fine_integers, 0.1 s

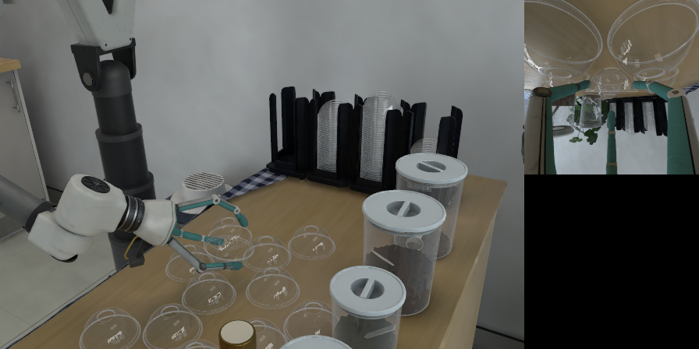R 514 -214 59, 44 72 -53, -60 68 42, 81, tips 0 -51 199, 42 26 200, -35 20 199. Base. Camera 1008 -868 579, -49 76 -42, 85 52 -4
51360,-21402,5851,-5583,21986,8763,8092,0,-5069,19930,4223,2642,19954,-3463,2017,19863,0,0,0

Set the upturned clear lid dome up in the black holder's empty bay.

51388,-20626,8749,-5868,23242,7927,6624,0,-4424,19915,3606,1797,19882,-3446,2011,19866,3,-1,0
